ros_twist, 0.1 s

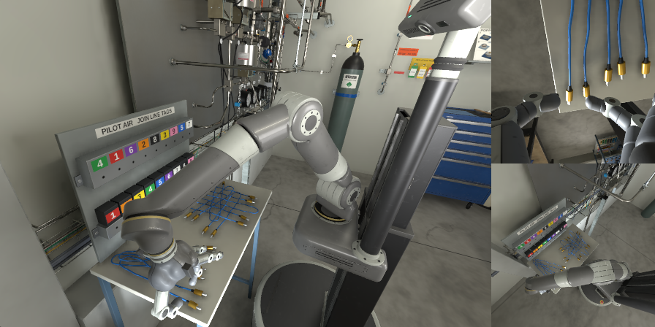R 365 467 773, -14 -17 -98, -1 -98 18, 37, tips 0 -31 158, 30 125 157, 0 29 160, -30 125 157. Camera 97 750 1353, 36 -82 -45, -90 -43 6

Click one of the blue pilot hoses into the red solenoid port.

twist: {linear: {x: 0.000, y: 0.000, z: 0.000}, angular: {x: 0.00, y: 0.00, z: 0.00}}
gripper: {position: 0.032}
thumb: {thumb_x: 0.000, thumb_y: 0.060, thumb_z: -0.001}
index: {index_x: 0.000, index_y: 0.000, index_z: 0.000}
middle: {middle_x: 0.000, middle_y: -0.041, middle_z: 0.001}
ring: {ring_x: 0.000, ring_y: 0.000, ring_z: 0.000}
